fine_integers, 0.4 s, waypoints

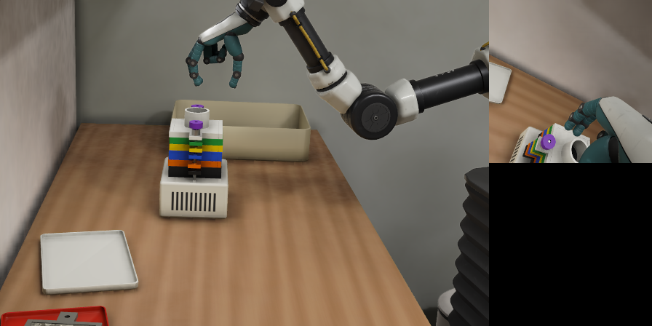R 634 -296 294, 0 0 -100, 92 -40 0, 55, tips 15 12 124, 23 82 125, 7 82 125, -10 40 65, -21 39 58. Base. Camera 948 1263 623, -23 -93 -30, -97 22 5
63402,-29638,29390,26214,17236,-6,5466,1502,1197,12397,2348,8152,12547,669,8175,12526,-1002,4028,6495,-2116,3855,5815,0,0,0

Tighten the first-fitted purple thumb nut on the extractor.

62152,-29057,30572,25608,18166,-19,5493,1512,1165,12396,2333,8139,12551,677,8195,12524,-1002,4034,6604,-2073,3866,5885,-18,-3,-2
